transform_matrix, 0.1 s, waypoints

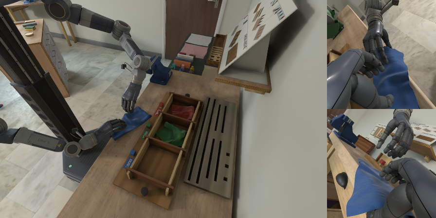R 453 -44 1, 33 62 -71, 34 62 70, 72, tips 16 3 124, 21 90 125, 4 90 125, -13 91 121, -27 90 109. L 482 68 88, 0 1 -100, 18 98 1, 50, tips 15 -14 124, 21 -79 125, 4 -79 125, -13 -80 122, -28 -82 109. Base. Camera 854 -438 720, -23 64 -74, 94 35 1
right matrix: -0.881 0.339 0.331 0.453 0.474 0.623 0.622 -0.044 0.005 0.704 -0.710 0.001; gripper: 0.072; thumb: 0.016 0.003 0.124; index: 0.021 0.090 0.125; middle: 0.004 0.090 0.125; ring: -0.013 0.091 0.121; little: -0.027 0.090 0.109
left matrix: -0.984 0.178 -0.001 0.482 0.178 0.984 0.006 0.068 0.002 0.006 -1.000 0.088; gripper: 0.050; thumb: 0.015 -0.014 0.124; index: 0.021 -0.079 0.125; middle: 0.004 -0.079 0.125; ring: -0.013 -0.080 0.122; little: -0.028 -0.082 0.109
base: 0.000 0.000 0.000

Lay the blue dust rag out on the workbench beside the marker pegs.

right matrix: -0.876 0.345 0.339 0.452 0.483 0.619 0.619 -0.044 0.004 0.705 -0.709 0.005; gripper: 0.068; thumb: 0.014 0.006 0.124; index: 0.021 0.089 0.125; middle: 0.004 0.089 0.125; ring: -0.013 0.089 0.121; little: -0.027 0.091 0.108
left matrix: -0.985 0.173 -0.003 0.483 0.173 0.985 0.001 0.068 0.003 0.001 -1.000 0.087; thumb: 0.015 -0.015 0.124; ring: -0.013 -0.081 0.122
